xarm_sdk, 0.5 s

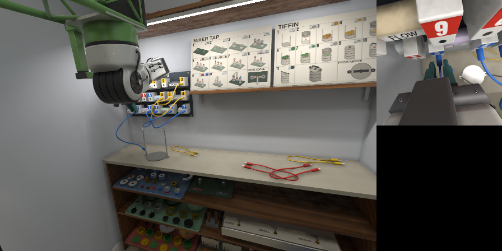R 890 401 301, 58 0 -82, 1 -100 0, 21. Base. Camera -93 -369 476, 90 34 -26, 34 -94 -7
arm.set_servo_cartesian([890.3, 401.2, 300.8, 179.7, -35.1, 0.6])
arm.set_gripper_position(191)
base.move(0.0, 0.0, 0.0)

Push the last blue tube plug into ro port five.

arm.set_servo_cartesian([781.7, 398.1, 291.3, 173.1, -43.4, 27.0])
arm.set_gripper_position(300)
base.move(0.1, -0.1, 0.0)
